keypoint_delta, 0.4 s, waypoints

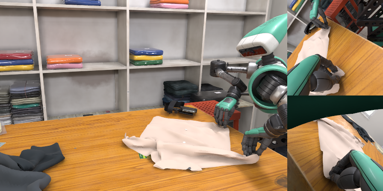R 396 463 1140, -13 98 -12, -71 -17 -68, 0, tips 15 44 124, 21 51 126, 4 44 124, -13 47 122, -28 49 109. L 418 463 838, -13 99 -3, 24 0 -97, 0, tips 18 -51 123, 22 -65 126, 3 -50 127, -13 -50 122, -27 -52 109. Camera 484, 0 27 96, 100 -1 0

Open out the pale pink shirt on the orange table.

R505501506497499499497499500t507540474i497474486m501491494r500500500l500500500 L500501500501499495499499504t499486493i499512496m502509495r500501500l500500500
